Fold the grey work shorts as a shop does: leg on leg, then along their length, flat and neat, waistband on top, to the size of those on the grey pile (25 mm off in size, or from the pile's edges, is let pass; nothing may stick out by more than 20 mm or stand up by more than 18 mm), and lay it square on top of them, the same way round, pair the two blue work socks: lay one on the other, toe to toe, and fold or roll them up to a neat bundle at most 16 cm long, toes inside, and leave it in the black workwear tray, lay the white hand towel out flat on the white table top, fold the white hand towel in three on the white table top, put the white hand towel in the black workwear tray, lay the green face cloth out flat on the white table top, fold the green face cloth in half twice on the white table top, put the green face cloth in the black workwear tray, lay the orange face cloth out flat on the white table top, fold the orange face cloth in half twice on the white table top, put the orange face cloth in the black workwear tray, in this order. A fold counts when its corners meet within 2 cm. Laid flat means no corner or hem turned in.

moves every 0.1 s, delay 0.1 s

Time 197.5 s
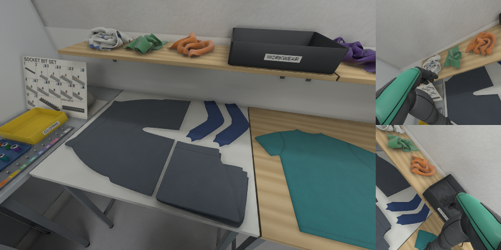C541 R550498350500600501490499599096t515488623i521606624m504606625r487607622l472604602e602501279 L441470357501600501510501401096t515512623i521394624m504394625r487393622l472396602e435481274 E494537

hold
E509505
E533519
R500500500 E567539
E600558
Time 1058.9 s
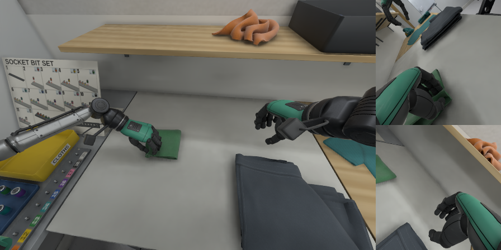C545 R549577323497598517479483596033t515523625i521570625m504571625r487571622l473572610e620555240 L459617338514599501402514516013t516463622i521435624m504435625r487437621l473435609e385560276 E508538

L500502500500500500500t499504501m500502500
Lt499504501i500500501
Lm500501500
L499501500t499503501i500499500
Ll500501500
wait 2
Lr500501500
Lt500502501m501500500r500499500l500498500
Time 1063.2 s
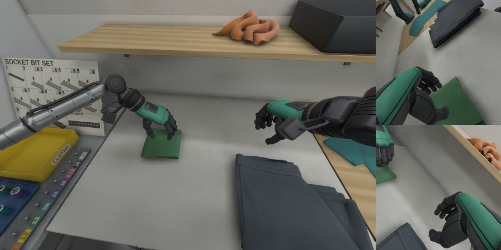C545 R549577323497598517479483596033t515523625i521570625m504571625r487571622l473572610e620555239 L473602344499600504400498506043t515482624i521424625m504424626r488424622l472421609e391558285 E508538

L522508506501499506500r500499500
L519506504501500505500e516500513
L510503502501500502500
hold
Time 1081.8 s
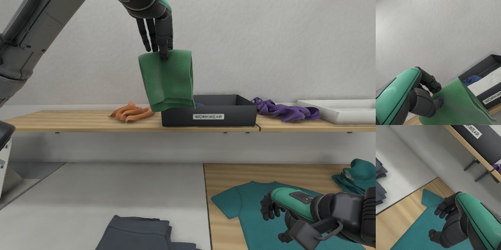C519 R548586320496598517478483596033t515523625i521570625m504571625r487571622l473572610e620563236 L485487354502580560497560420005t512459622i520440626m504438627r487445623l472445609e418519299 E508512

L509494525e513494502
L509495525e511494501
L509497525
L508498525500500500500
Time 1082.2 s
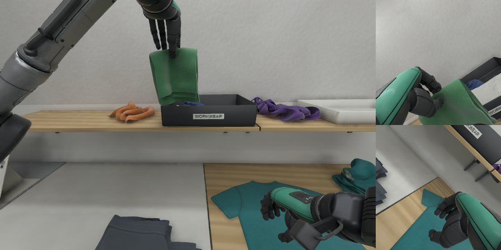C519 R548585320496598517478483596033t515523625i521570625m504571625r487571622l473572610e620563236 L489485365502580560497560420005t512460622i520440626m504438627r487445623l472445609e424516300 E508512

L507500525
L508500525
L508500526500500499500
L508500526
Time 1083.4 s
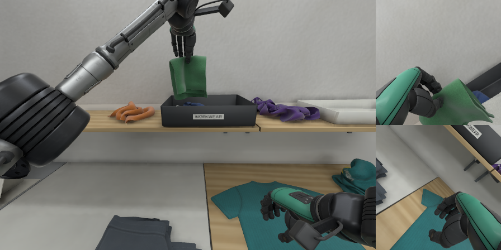C519 R548586320496598517478483596033t515523625i521570625m504571625r487571622l473572610e620563236 L498488396501582557497557418005t512460622i520441626m504438627r487445623l472445609e446513301 E508512

L500513505500500499500
L501514501499500499500
L500514500499500500500
L499515500498500500500e494505503
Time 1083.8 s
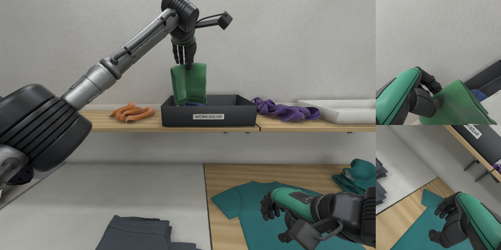C519 R548586320496598517478483596033t515523625i521570625m504571625r487571622l473572610e620563236 L499493398502582557498557418005t512460622i520441626m504438627r487445623l472445609e445517303 E508512

L499515500498500500500e493504502
L500513499
L500508499499500500500
hold
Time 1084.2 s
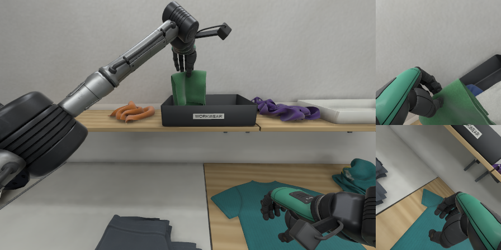C519 R548585320496598517478483596033t515523625i521570625m504571625r487571622l473572610e620563236 L498499398502583555498555417005t512460622i520441626m504438627r487445623l472445609e442519304 E508512

hold
hold
hold
hold
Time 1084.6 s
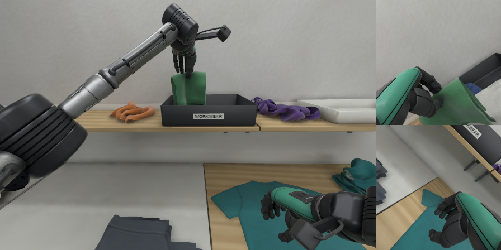C519 R548585320496598517478483596033t515523625i521570625m504571625r487571622l473572610e620563236 L498500398502584554498554416005t512460622i520441626m504438627r487445623l472445609e442519304 E508512

hold
hold
hold
L500499499
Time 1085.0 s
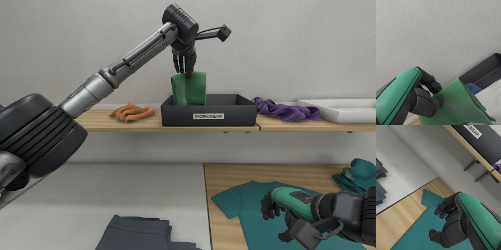C519 R548585320496598517478483596033t515523625i521570625m504571625r487571622l473572610e620563236 L498500398502584554498554416005t512460622i520441626m504438627r487445623l472445609e442519304 E508512

hold
hold
hold
hold
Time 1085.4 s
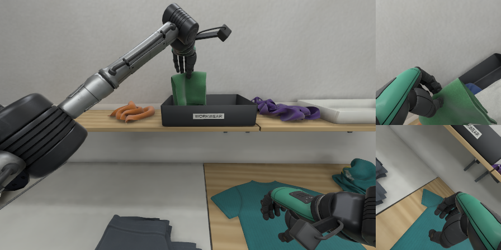C519 R548585320496598517478483596033t515523625i521570625m504571625r487571622l473572610e620563236 L498500398502584554497554416005t512460622i520441626m504438627r487445623l472445609e442519304 E508512

hold
hold
hold
hold
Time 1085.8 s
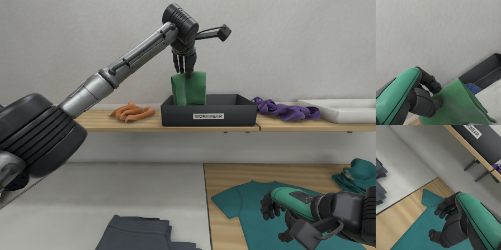C519 R548585320496598517478483596033t515523625i521570625m504571625r487571622l473572610e620563236 L498500398502584554497554416005t512460622i520441626m504438627r487445623l472445609e442519304 E508512

L500504501
L500509503
L500511504
L500510505
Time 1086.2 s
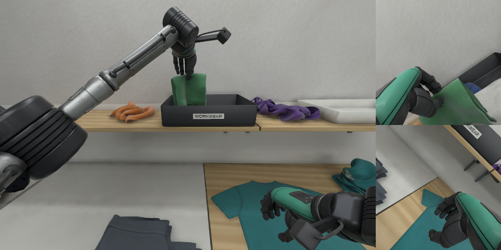C519 R548585320496598517478483596033t515523625i521570625m504571625r487571622l473572610e620563236 L499502399502584554497554416005t512460622i520441626m504438627r487445623l472445609e442520304 E508512

L500510508
L500510510
L500510511
L500510511
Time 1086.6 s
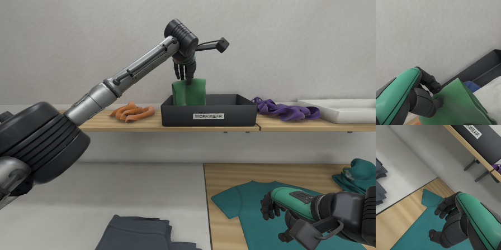C519 R548585320496598517478483596033t515523625i521570625m504571625r487571622l473572610e620563236 L498507402502584554498554416005t512460622i520441626m504438627r487445623l472445609e442523305 E508512

L500512512
L500514512
L500514512
L500514512
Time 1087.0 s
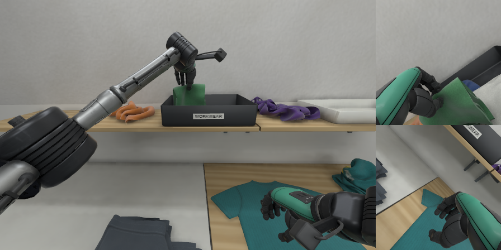C519 R548585320496598517478483596033t515523625i521570625m504571625r487571622l473572610e620563236 L499512407502584554498554416005t512460622i520441626m504438627r487445623l472445609e445525305 E508512

L500515511
L500515509
L500514508
L500514507
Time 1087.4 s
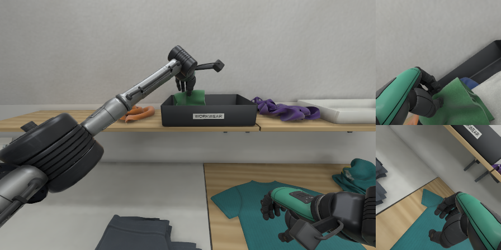C519 R548585320496598517478483596033t515523625i521570625m504571625r487571622l473572610e620563236 L499519412502584554498554416005t512460622i520441626m504438627r487445623l472445609e446527306 E508512

L500514506
L500513505
L500513504
L500512503
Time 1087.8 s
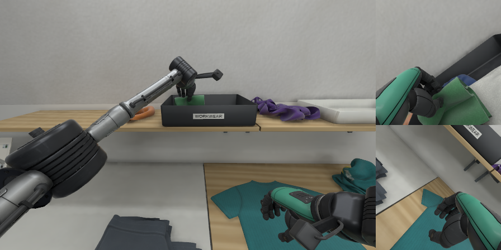C519 R548585320496598517478483596033t515523625i521570625m504571625r487571622l473572610e620563236 L499525415502584554498554416005t512460622i520441626m504438627r487445623l472445609e447530306 E508512

L500507502
hold
hold
hold
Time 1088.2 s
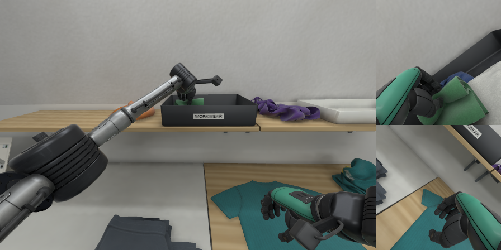C519 R548585320496598517478483596033t515523625i521570625m504571625r487571622l473572610e620563236 L499528416502584554498554416005t512460622i520441626m504438627r487445623l472445609e447532307 E508512

L500492497
L500484495
L500480494500501500500
L499480493
